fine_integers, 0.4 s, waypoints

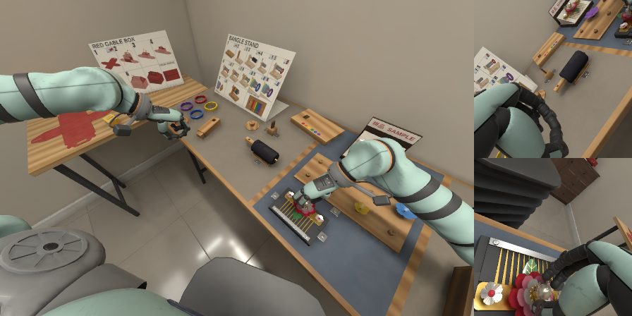R 393 -83 860, 0 -1 -100, -44 90 0, 24, tips 12 21 104, 20 57 105, 5 58 105. L 421 317 992, 0 0 -100, -76 65 0, 0, tips 15 -33 90, 17 -42 91, 6 -37 57. Base. Camera 162 28 1315, 57 24 -79, 32 -94 -6
39343,-8270,85990,7071,-30597,77,2390,1213,2086,10401,2005,5694,10495,467,5777,10505,42128,31658,99209,13184,-28499,-3,0,1454,-3263,9003,1707,-4181,9137,563,-3689,5704,0,0,0

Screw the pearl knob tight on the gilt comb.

39451,-8197,85960,16864,-26482,88,2362,1315,2117,10406,2004,5762,10496,563,5756,10521,42132,31642,99208,13185,-28501,-8,0,1512,-3477,8970,1716,-4017,8968,561,-3688,5714,-1,4,1
